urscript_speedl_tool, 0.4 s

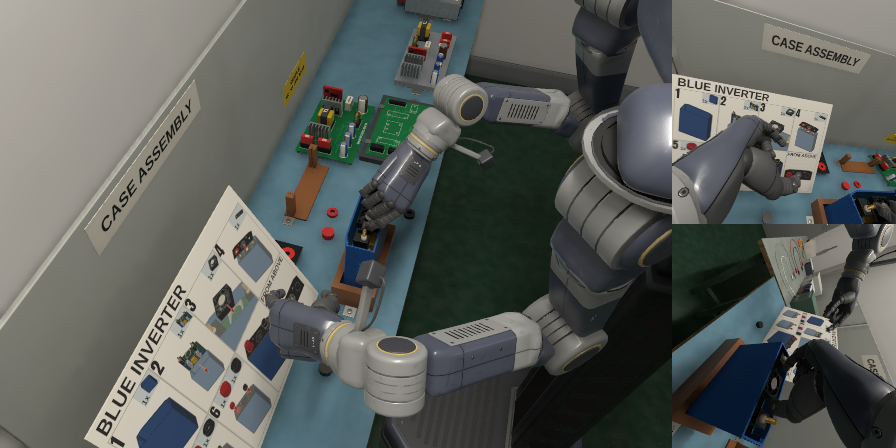R 79 760 623, -52 84 15, -29 -1 -96, 28, tips 15 17 124, 15 77 126, 6 43 71, -10 41 61, -21 40 57. L -34 698 416, 2 65 76, 100 0 -2, 32, tips 15 -14 124, 15 -79 126, 6 -44 74, -10 -40 66, -22 -39 60. Base. Camera 950, 2 79 62, 100 -2 0

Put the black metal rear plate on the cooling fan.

speedl(in_tool([-0.037, 0.001, -0.058, 0.00, 0.00, 0.00]), a=5) # right
rq_move(181) # right
set_thumb([0.000, 0.000, 0.000]) # right
set_index([0.000, 0.000, 0.000]) # right
set_middle([0.000, 0.002, 0.002]) # right
set_ring([0.000, 0.000, 0.004]) # right
set_little([-0.001, 0.000, 0.004]) # right
speedl(in_tool([0.000, 0.000, 0.000, 0.00, 0.00, 0.00]), a=5) # left
rq_move(169) # left
set_thumb([0.000, 0.000, 0.000]) # left
set_index([0.000, 0.000, 0.000]) # left
set_middle([0.000, 0.000, 0.000]) # left
set_ring([0.000, 0.000, 0.000]) # left
set_little([0.000, 0.000, 0.000]) # left
set_base([0.000, 0.000, 0.000])
